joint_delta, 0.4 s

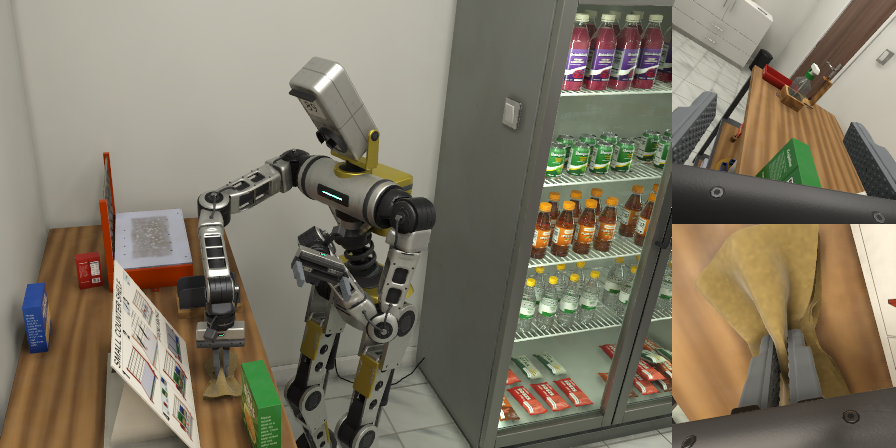R joints 81 1 -105 62 -93 64 9, 510 50 874, 10 12 -99, 80 -60 0, 9. L joints 11 0 -41 136 -89 -102 -121, 361 239 1133, 57 82 -6, 77 -50 39, 104. Torso joints 462. Base. Camera 1222 1125 1849, -64 -64 -41, -72 69 4

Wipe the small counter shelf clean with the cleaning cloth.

R596560546601544580541496 L500500500500499500499500 B500500500
